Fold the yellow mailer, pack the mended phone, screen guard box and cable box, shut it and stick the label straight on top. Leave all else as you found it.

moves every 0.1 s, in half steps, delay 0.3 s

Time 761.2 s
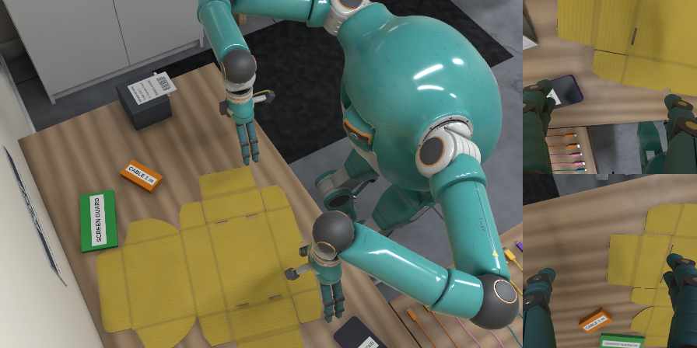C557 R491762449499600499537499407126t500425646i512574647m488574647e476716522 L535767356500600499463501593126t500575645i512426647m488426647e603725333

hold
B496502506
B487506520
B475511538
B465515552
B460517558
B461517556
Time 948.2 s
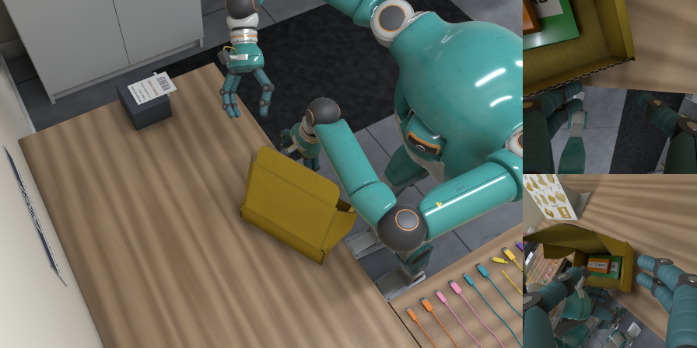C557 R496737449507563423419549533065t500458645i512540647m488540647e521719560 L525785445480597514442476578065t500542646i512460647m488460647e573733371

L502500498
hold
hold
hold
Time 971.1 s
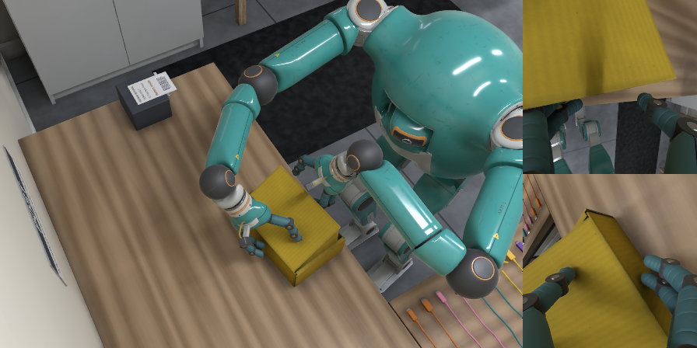C557 R513779385555582482417555495081t500449646i512548646m488546646e502739467 L531774418458588522454459578065t500542646i512459648m488459647e603737350

Rt500509501 Li500500499
L497494496
hold
Rt500510501
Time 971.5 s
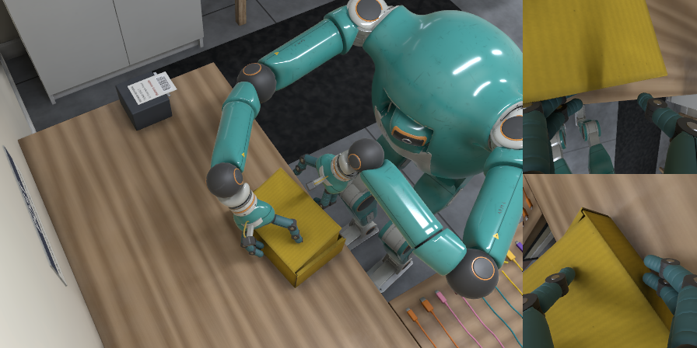C557 R514779385549585481413549497081t500449645i512548646m488548646e501738468 L532774418458588522454458578065t500542646i512460647m488459647e603737350

R502516500 L498494498
R491500497 L511486508498498500500
R480480499 L523474519501494496500
R465464511t500508500 L517456518508492487500
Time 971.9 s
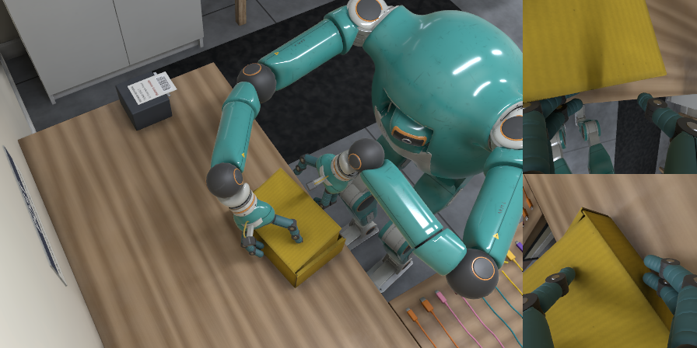C557 R514779385549585481413550497081t500450645i512548646m488548646e501738468 L532774419458588522454458578065t500542646i512460646m488459647e603737350

R458456529t500497499 L503444510515494479500
R456460543t500493499 L484448490519498477500
R459466551 L467460473519500477500
R458470553t500496500 L453482461513500482500
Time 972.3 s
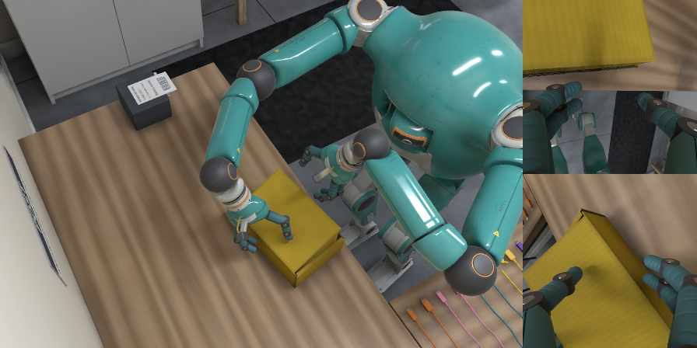C557 R509774387547586482412548497072t500459646i512548646m488548646e501735468 L535767421463590524447458574065t500542646i512460646m488459647e601734351

R458470553t500498500 L449504459509500491500
R458468553 L461520468505500495500
R460470553 L477528481
R465474546 L493534495500500498500
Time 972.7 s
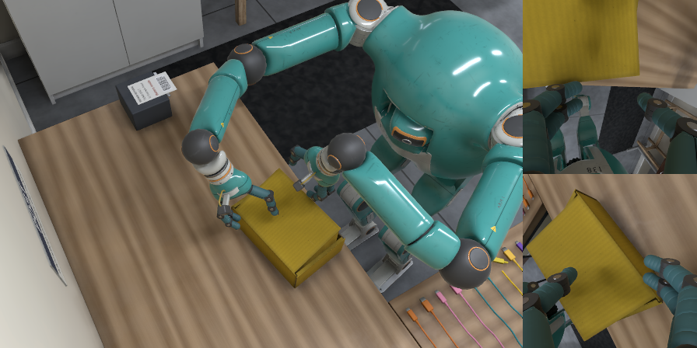C557 R499766398546587482412547497079t500452645i512548646m488548646e495732477 L528760415476591535440458568065t500542646i512460646m488459647e598731353

R473480535 L505540503500500500500
R485488519 L507538505
L505532503
L505528503
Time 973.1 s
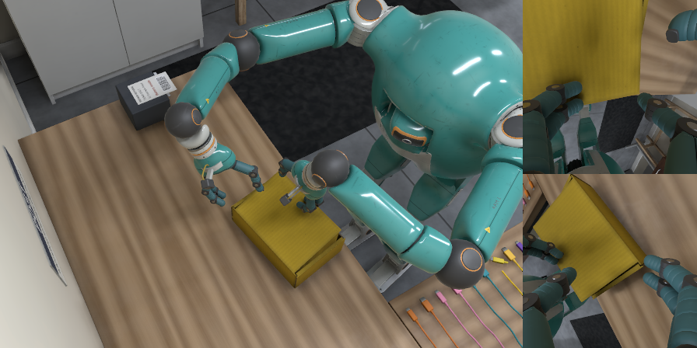C557 R491760409546587481412547497079t500451645i512548646m488548646e491729486 L524766412478591536440458568065t500542646i512460646m488460646e596734354

L503522504
L502514502i500499501m500498500
Lm500499500
hold
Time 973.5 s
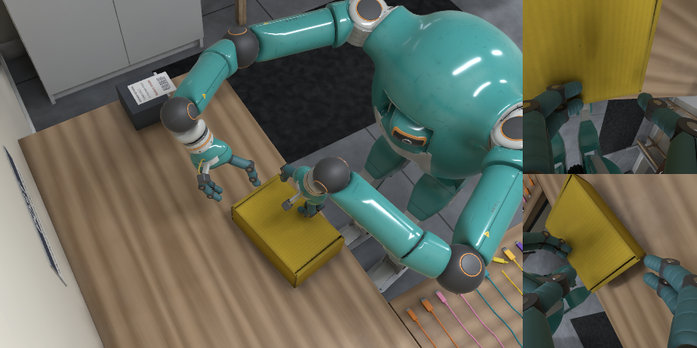C557 R490759410547587482412547497079t500451645i512548646m488548646e491728487 L525772413478590536440458568064t500542646i512460646m488460646e598738353

Li500498501
L500500500i500497501
L500488500
L500474500
L500458500i500499500
L500452500i500501499
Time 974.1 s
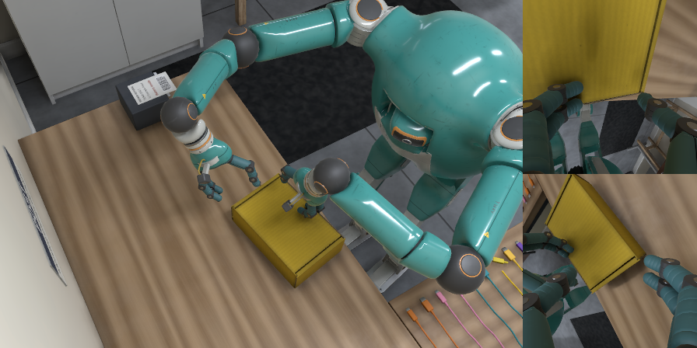C557 R490759410547587482412547497079t500451645i512548646m488548646e491728487 L525774413478591536440458568065t500542646i512461647m488459647e598739353

L498458500
L498470500
L500482500
hold
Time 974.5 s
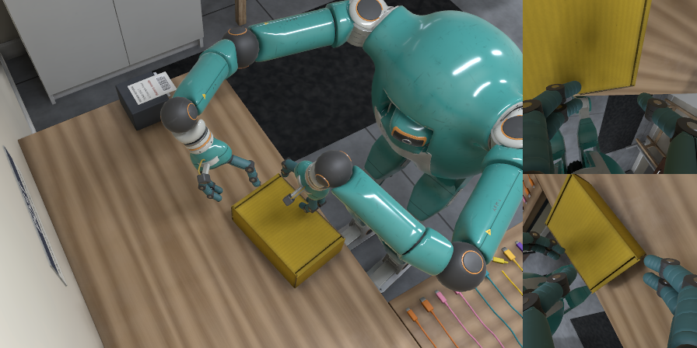C557 R490759410547587482412547497079t500451645i512548646m488548646e491728487 L525766413477590536440458568066t500542646i512459647m488459647e597735353

hold
hold
B498500495
B493500480
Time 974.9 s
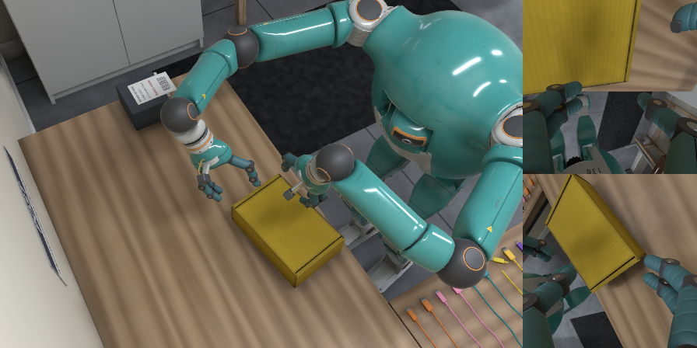C557 R490759410547587482412547497079t500451645i512548646m488548646e491728487 L525762413477590537440458568065t500542646i512460646m488459647e597732354

B487499464
B484499456
B485499460
B491500475
hold
